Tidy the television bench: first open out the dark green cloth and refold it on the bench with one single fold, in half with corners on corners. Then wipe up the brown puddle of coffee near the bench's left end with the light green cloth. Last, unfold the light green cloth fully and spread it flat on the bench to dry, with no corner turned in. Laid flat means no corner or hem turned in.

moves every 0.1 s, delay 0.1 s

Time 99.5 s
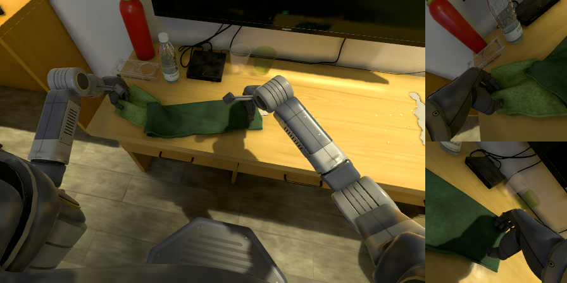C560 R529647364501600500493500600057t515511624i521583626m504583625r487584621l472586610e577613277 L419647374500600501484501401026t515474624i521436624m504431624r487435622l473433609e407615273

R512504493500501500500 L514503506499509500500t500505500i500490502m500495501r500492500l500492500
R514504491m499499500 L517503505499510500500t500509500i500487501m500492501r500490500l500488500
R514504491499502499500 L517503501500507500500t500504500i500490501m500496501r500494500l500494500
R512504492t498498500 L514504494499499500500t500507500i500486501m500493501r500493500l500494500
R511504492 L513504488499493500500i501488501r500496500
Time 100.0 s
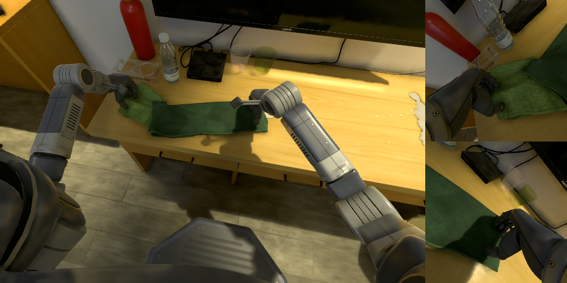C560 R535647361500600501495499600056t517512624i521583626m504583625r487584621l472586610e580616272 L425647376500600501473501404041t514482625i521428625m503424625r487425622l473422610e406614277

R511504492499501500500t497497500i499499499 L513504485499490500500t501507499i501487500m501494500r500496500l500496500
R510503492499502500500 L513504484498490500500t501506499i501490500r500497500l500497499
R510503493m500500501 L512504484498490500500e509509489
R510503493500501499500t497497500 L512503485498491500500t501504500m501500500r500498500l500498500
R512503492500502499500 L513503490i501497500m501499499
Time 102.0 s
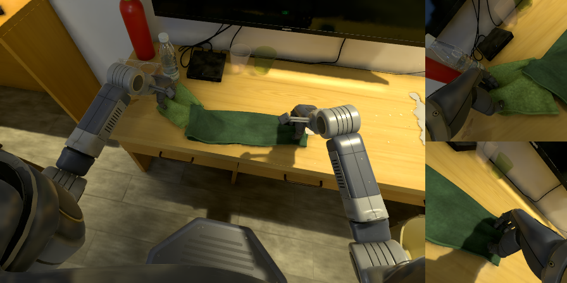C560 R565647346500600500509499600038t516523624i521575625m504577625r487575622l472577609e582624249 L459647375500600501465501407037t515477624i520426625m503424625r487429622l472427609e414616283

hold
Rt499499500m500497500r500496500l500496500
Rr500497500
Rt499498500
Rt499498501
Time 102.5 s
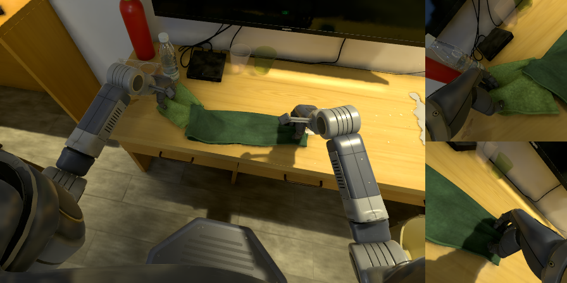C560 R565647346501600501509499600034t516523623i521572625m504572625r487568622l472570609e582624249 L459647375500600501465502407037t515477624i520426625m503424625r487429622l472427609e414616283

Rm500500501
R492503499t499498501r500499500l501499500 L494503497499500500500
R479503499m500499500r500498500e498500504 L480503496499498500500
R469503498m500499500l500498500e496500506 L469504495498496501500t500501500
R466503498e494501508 L465504495498496501500i499501500
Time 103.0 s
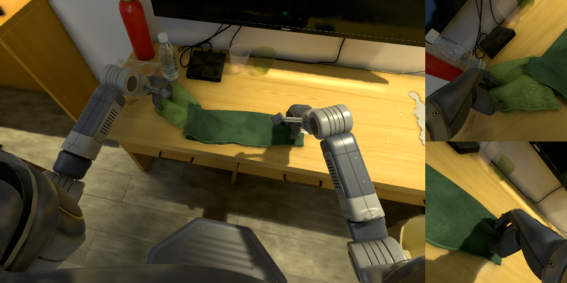C560 R560647346501600501509499600034t513522624i521571625m504571625r487566622l473569609e582624250 L453647374501600502466502406039t516477624i522423626m504423625r487429622l472427609e413616281

R466503499e493501509 L465504497
R466503500e494499511 L465504499
R468503501e494498512 L467503503499501501500
R470503501e494499512 L470503505499503501500
R474504501e495499511 L474503501499500501500
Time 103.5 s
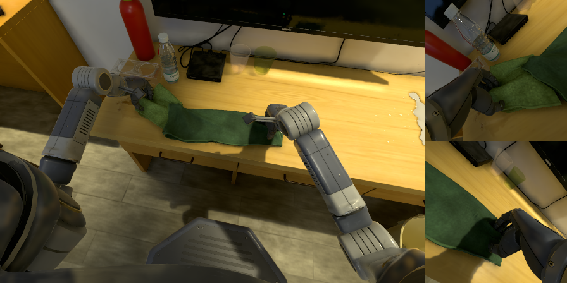C560 R543647346501600500509499600034t513521624i521571625m504570625r487566622l472568609e579623256 L437647374501600502467502406039t516477624i522423625m504424625r487429622l472427609e409616277

R479504501 L477503494499492501500
R483503501 L482504488498487501500
R485504501 L484503484498484501500
R487504501 L485503485498486501500
R488504501 L487504490498491501500
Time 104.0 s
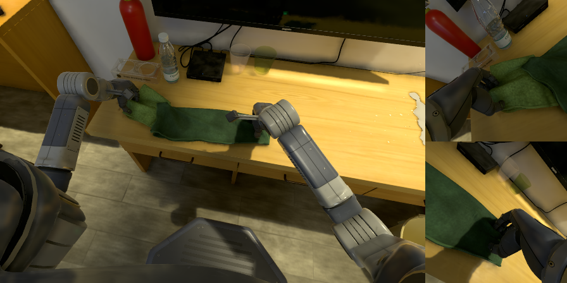C560 R533647348501600500509500600035t512521624i521571625m504570625r487566622l472567609e577622262 L427647370501600502484502401040t516477624i522421626m504423625r487429622l472427609e409617271

R489504501 L489504500498500501500
R491504500 L491504511498509501500
R491504500 L492504518499515501500
R491504500 L493504520499516501500
R491504500 L493503515499512501500e489484518
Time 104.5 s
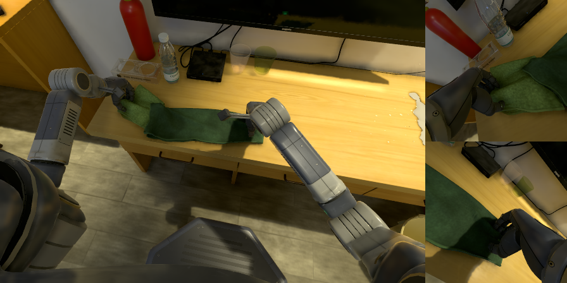C560 R529647349501600500509500600035t512521624i521571625m504570625r487566622l472567609e576621266 L422647374500600501472501404036t516478624i521429624m504424625r487429622l472427609e406615274

R492504500 L493503507e493491508
R491504500 L491503497499495500500
R490504500 L489503487499487500500
R491504501 L488504482499483501500
R490504500 L488504481499482501500
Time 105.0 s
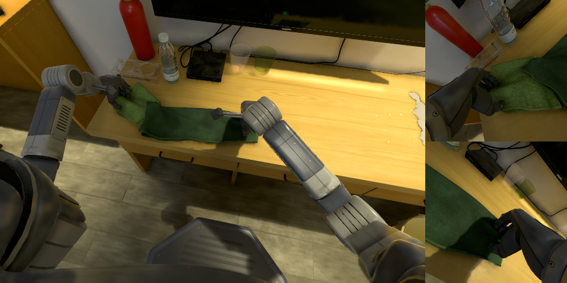C560 R524647349501600500509500600035t512521624i521571625m504570625r487566622l472567609e574620268 L418647374501600501477501403040t516477624i522422626m504423625r487429622l472427609e404613275

R490504500 L489504489
R491504500 L491504501498501500500
R491504500 L491504511498509501500
R490504500 L492504516498514501500
R491504501 L493504518499516501500
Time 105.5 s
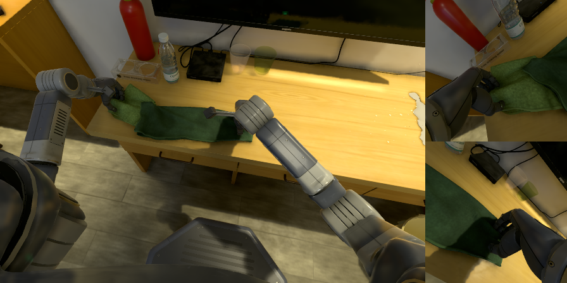C560 R520647350501600500509500600035t512521624i521571625m504570625r487566622l472567609e572619271 L413647374501600501479501402037t516478624i522427625m504424625r487429622l472427609e404614272

R492504501 L493504518499516501500
R492504500 L494503509499507501500e493488512
R494504499 L494503496499494500500t499499500
R496504499i500500501 L495503491500490500500
L497504494
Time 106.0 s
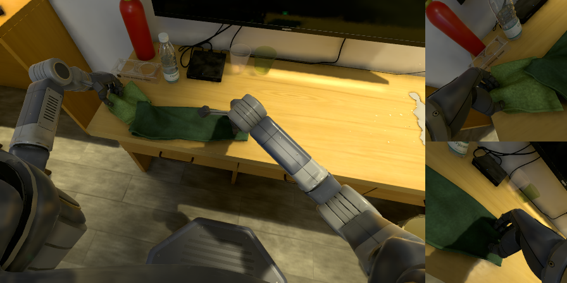C560 R517647351501600500509500600035t512521624i521571625m504570625r487566622l472567609e570618274 L410647378501600501469501405038t515477624i522425625m503423625r487429622l472427609e400608278

L498504497499498501500
Rt503501500i501499500r500499500l500499500
Rm500499500
R498504498 L497504493498495501500
R497504499 L494504485498487501500
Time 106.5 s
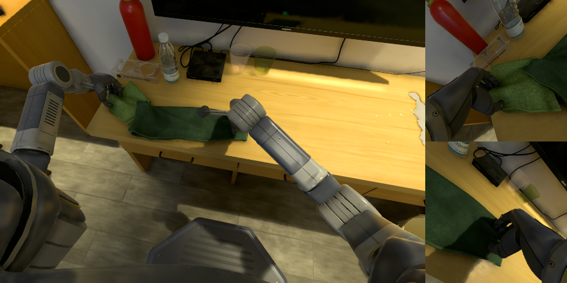C560 R516647351501600501509499600034t513521624i521570625m504570625r487565622l472567609e570618274 L410647377501600502472502404038t515476624i522423625m503423625r487429622l472427609e401609276

R497504499 L495504483499485500500
L498504487499490500500
R502504498 L503504497498499501500
R506504497e505501496 L507504507497509501500
R509504496 L512504514498516500500
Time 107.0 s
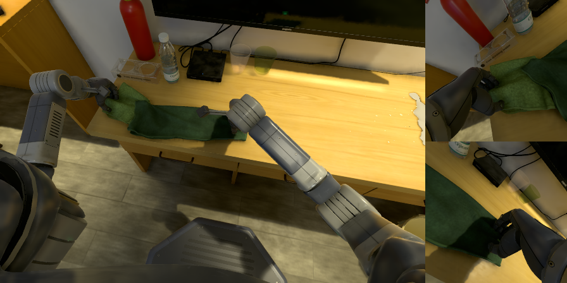C560 R516647351501600501509499600033t514522624i521569625m504569625r487565622l472567609e570618274 L409647373500600502485502401039t515477624i521422625m503424625r487429622l472427609e404614271

R510504497 L515504516499518500500
R511504497 L514503511499513500500l500501500
R512504497 L514503503499505500500
R511504496 L512503492499496500500
R510504496 L511503483499488500500e505511484
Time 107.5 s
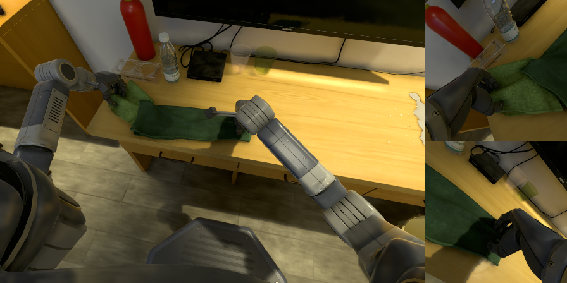C560 R521647350500600501509499600032t517522624i522569625m504569625r487565622l472567609e573619271 L415647378500600501467501406036t514477624i520429625m503424625r487429622l472427609e402609278

R510504497 L509504479498485500500
R510504497 L508504478498484500500
R511504497 L510504485
R512504496 L512504497498502500500
R513504496 L515504507498511500500
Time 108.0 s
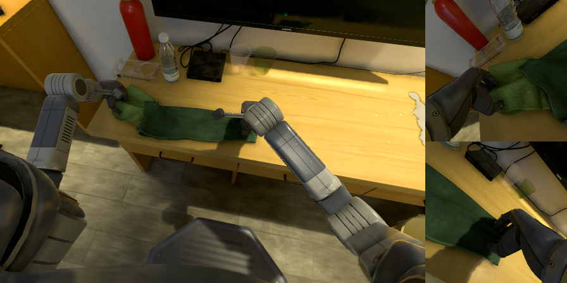C560 R526647349500600501508499600032t517523624i522569625m504569625r487565622l472567609e575620268 L419647370500600502488502401040t515477624i520422625m503423625r487429622l472428609e406616269

R514504496 L517503512498515500500
R514504496 L518503513499516500500
R515504496 L518503513499516500500
R519504496e506503488 L521503507499511500500
R524504494500501500500e507504485 L525503498499501500500
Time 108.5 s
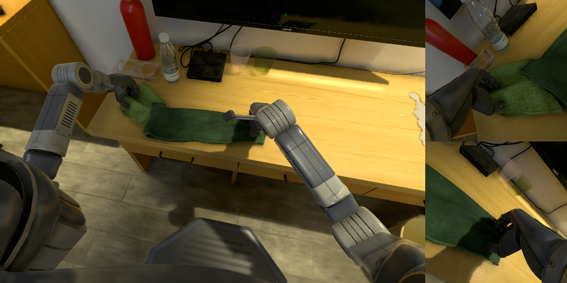C560 R533647348500600501509499600032t517523624i522569625m504569625r487565622l472567609e576622263 L426647377500600501463501407035t515477624i520429625m503424625r487429622l472428609e404611278

R528503493e505506482 L529503490499495500500i501496501e507507496
R529503493499501499500 L530503487499494500500
R531504493499502499500 L531503490499496500500
R532503493 L534503494
R534503494 L536503497498501500500
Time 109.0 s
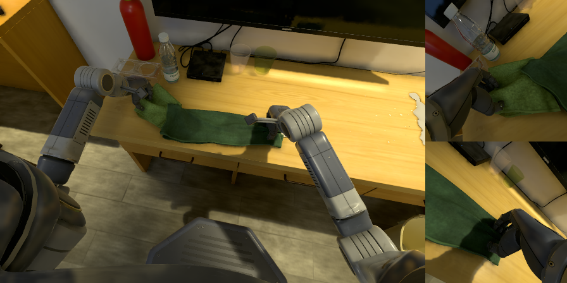C560 R547647345500600501511499599032t517523624i522569625m504569625r487565622l472567609e579624255 L441647374501600502469502405037t515477624i520427625m503423625r487429622l472428609e408614277

R534503495500501500500 L537503498498503500500
R534503494e503502485 L537503499499504500500
R533503494 L536503499499504500500
R525503495 L528503499499503500500
R512503497 Le501497507
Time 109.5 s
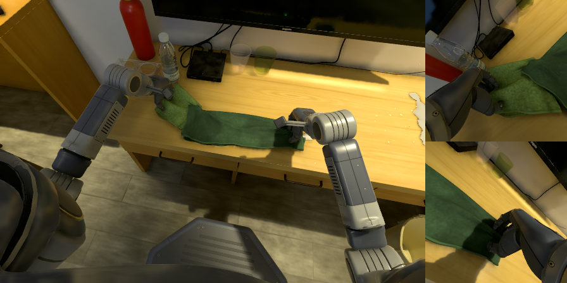C560 R564647342500600501512499599032t517522624i522569625m504569625r487565622l472567609e580626246 L458647374501600501465501406036t515477624i520428625m503423625r487429622l472428609e412615282

hold
R502503499 L502503498
hold
R506503498 L507503499499502501500
R515503496499501500500 L519503502499506501500
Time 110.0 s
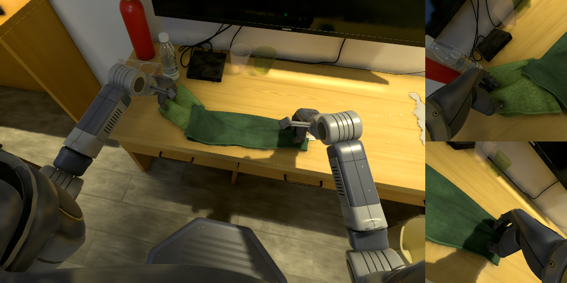C560 R566647342500600501512499599032t517522624i522569625m504569625r487565622l472567609e581626245 L460647374501600501464502407036t515477624i521428625m503423625r487429622l472428609e412615283

R523503494 L528503504499510500500
R526503493500501499500 L532503505499511500500
R526503493 L532503505499511500500
R527503493500501500500 L532503505499511500500r500501500
R526503493 L532503505499511500500
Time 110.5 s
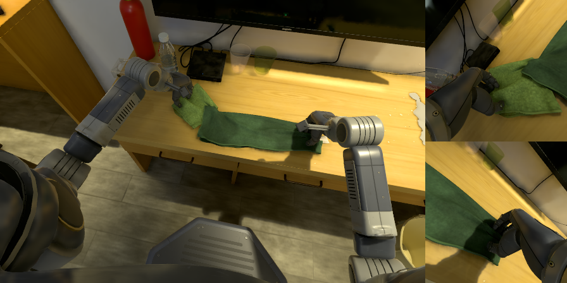C560 R578647340501600501513499599032t517522624i522569625m504569625r487565622l472567609e580626242 L474647377501600501449501414036t515477624i520429625m503424625r487429622l472428609e415612292

R525503493e505498494 L533503505499511500500
R524503494499501500500 L532503505500512500500
R522503494 L532503505500513500500
R521503494 L531503506500514499500e514488520
R521503494 L531503506500514499500e515488519
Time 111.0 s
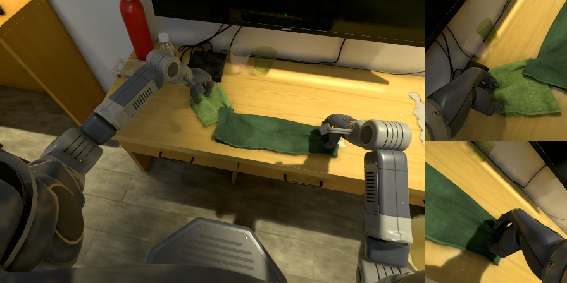C560 R589647337500600501514499599032t517522624i522569625m504569625r487565622l472567609e583626239 L490647381501600501431502428035t515477624i520430625m503424625r487430622l472428609e421607302

R520503494500501499500 L531502506501513499500e518490518
R520503494 L532502506501514499500
R520503494 L531502506501514499500
R520503494 L531502505501514498500
R518502495 L531502505501515498500
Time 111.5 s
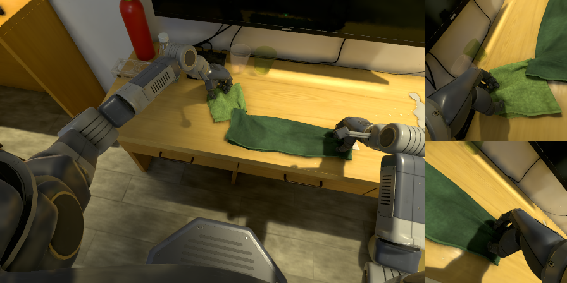C560 R600647334501600501515499599032t517522624i522569625m504569625r487565622l472567609e584625237 L506647385504600503415505447036t515478624i521429625m503424625r487430622l472428609e431601312

R516502495 L532502504501516497500
R516503495 L532502503501516497500
R515502496 L531503503501516497500
R515502496 L530503503501516497500
R513503497 L527503502501514497500
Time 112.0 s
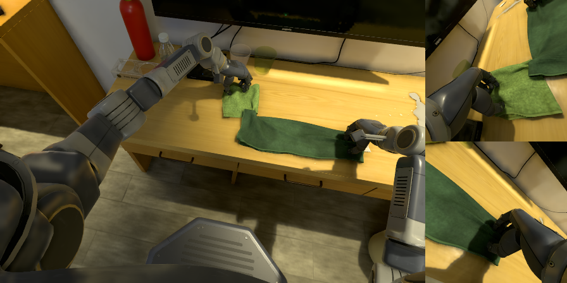C560 R608647333501600501515499599032t517522624i522569625m504569625r487565622l472567609e586624236 L522647389510600502404510474041t514481624i521426625m503424625r487430622l472428609e447595319

R511502497 L524504502501512496500
R508502497t498498500i499502500m500502500r500501500l500501500 L518503500501509497500t501497500i500498500r500499500l500499500
R505502498t498494501i500507501m500507501r500509501l500509501 L511502497500505498500t500501500i500495500m501497500r500493500l501495501
R502501499t498489501i500513501m500513501r500515501l500516501 L504501497t500507500i500492500m501493500r500488500l500488500
Rt498488500i500513500m500513500r501511500l500517499 L502501497t501508500i500492500m500493501r500488500l501490500
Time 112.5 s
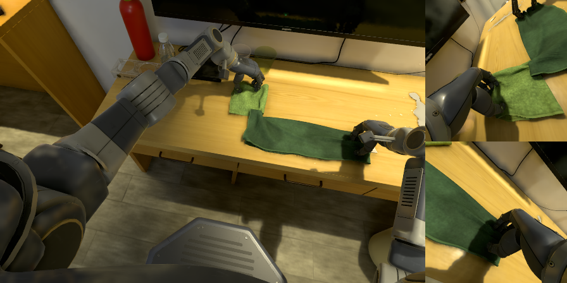C560 R612647332501600501515499599038t517520624i521573626m504573625r487571622l472573610e588623236 L531646390513599501401513490047t514484624i521422625m504422625r487425622l472424610e465584322

R499501499t498489500i500510500m500511500r500511499l501511499 L501500497t501508500m500495500r500492500
R499500499t499491499i500507499r500507499 Lt502507500l500496500
R499494499t499495499i500503499m500503500r500504500l501500500 L498492497t502503500i500502500m500502500r500502500l499500500
R499483499m500501500l500499500e510494502 L495480494l500501500
R493475502500498500500t500506500i500498500m500499500r500496500l500495500e514492505 L489472490500499500500t500495500i500505500m500505500r500505500l500504500
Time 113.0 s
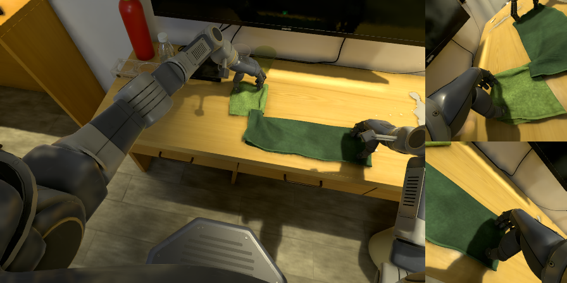C560 R612645331501600500515500599064t515507624i521586625m504586625r487584622l473586610e588623236 L530644389514599501401514490059t516491624i521417625m504417625r487417622l472415610e463585322

R484475505500494500500t501519499i500491500m500496499e513492508 L481473487500496501500t500487499i500505499m500502499r500505500l500505500e459510498
R473479511500490500500t500505501i500495501m500497500l500499500e512492512 L472479484499493503500t499497500i500503500m500503500r500503500l500502500
R464482515500485500500t500502500i500494500m500495500r500497500l500498500e512491516 L464484482498491504500t499500500m500501500r500504500l500504500
R458483518500482500500t500501500i500495500m500490500r500495500l500497500e511489520 L460486481498489504500t500493499i500505500m500503500r500505500l500505500
R456483519500482500500t500503500i500495500m500495500r500495500e511488523 L458486480499489505500t500497500i500503500m500503500r500503500l500501500
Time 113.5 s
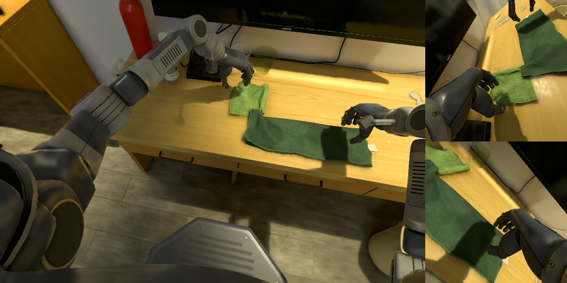C560 R598634337501600500497500600048t515517624i521578625m504581625r487579622l473581610e595618241 L516632381508600502403509478048t515485624i521422625m504421625r487423622l472421610e439592319

R456484518500483500500t500503500i500495500m500495500r500495500l500492500e510487526 L458486480499489505500t500496500i500505500m500504500r500505500l500503500
R456484518500482500500t500503500i500495500m500496500r500495500l500497500 L458487481498489505500t500498500i500505500m500504500l500504500
R467488514500486500500i500496500m500496500r500496500l500497499 L468490485498491504500t500497500m500504500l500503500
R485494506t500503500m500496500l500497499 L485495493t500497500m500504500l500503500
Rt500504500i500498500m500499500l500497500 L498498498t500494500i500503500m500501500
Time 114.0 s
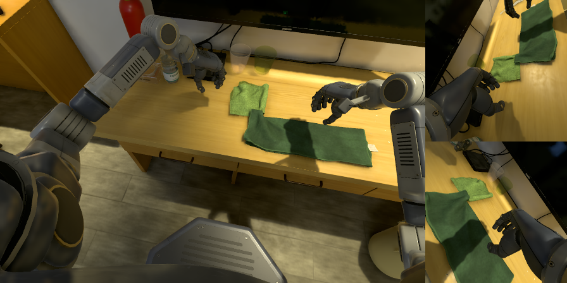C560 R578626346501600500468500595035t515521624i521571625m504572625r487571622l473575609e600611255 L496626372501600501409501459034t515478624i521430625m504428625r487429622l472426610e420596310

Rt501513497i500493498m500497499 Lt500499500i500501500m500502500
R500500499t500502500i500498500m500499500 Lt500494499i500504499m500502500
Rt500507499i500496500m500497500 Lt500502500i500499500m500501500
Rt499494502i500504501m500500501
hold
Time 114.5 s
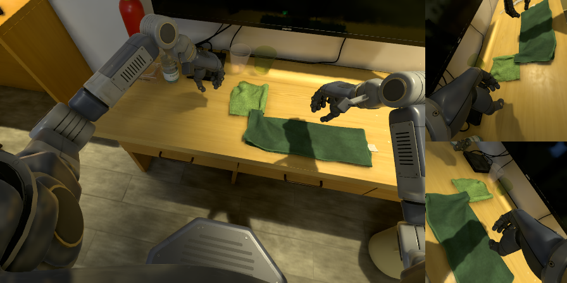C560 R577626346501600500468500595022t515530623i521566625m504569625r487571622l473572609e600611255 L496626372500600500409500459028t515474624i521432625m504430625r487429622l472428610e420596310

R499500499
hold
R499499499500499500500
R500499499
R503500498500501500500t500502500r500497500l500498500 L503500497t500498500i500502500m500502500r500503500l500502500
